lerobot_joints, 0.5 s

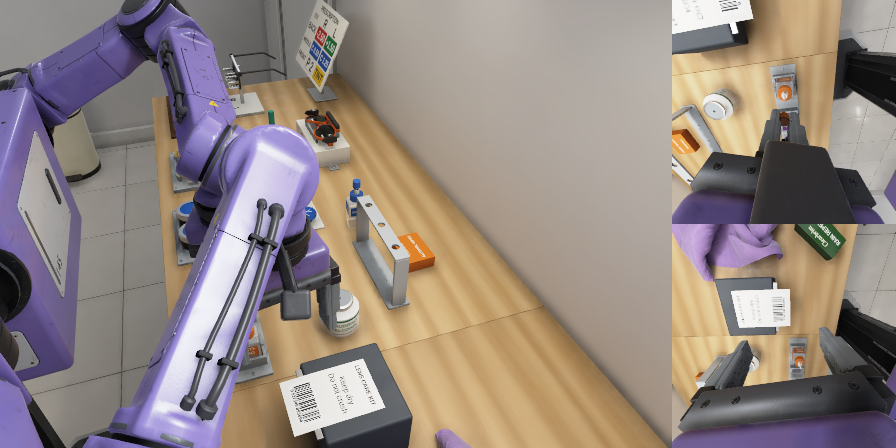R joints 91 74 113 127 51 139 85, 378 -273 187, 0 0 -100, -99 -12 0, 94. L joints 119 -4 80 92 -33 -94 8, 347 -134 139, 0 1 -100, -94 35 1, 14. Torso joints 653. Base. Camera 308 -641 626, 27 74 -61, 94 -35 -1
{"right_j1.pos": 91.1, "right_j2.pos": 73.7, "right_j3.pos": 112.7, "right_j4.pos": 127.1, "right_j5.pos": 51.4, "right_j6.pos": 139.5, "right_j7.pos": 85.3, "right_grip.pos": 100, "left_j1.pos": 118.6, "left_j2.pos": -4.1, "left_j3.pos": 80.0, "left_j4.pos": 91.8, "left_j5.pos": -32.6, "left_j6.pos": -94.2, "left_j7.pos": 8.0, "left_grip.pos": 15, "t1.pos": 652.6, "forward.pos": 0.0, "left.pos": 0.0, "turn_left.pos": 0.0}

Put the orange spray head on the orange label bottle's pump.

{"right_j1.pos": 90.9, "right_j2.pos": 73.8, "right_j3.pos": 112.8, "right_j4.pos": 127.2, "right_j5.pos": 51.5, "right_j6.pos": 139.2, "right_j7.pos": 85.5, "right_grip.pos": 100, "left_j1.pos": 116.1, "left_j2.pos": -6.7, "left_j3.pos": 78.9, "left_j4.pos": 90.5, "left_j5.pos": -36.2, "left_j6.pos": -91.5, "left_j7.pos": 8.0, "left_grip.pos": 0, "t1.pos": 653.5, "forward.pos": 0.0, "left.pos": 0.0, "turn_left.pos": 0.0}
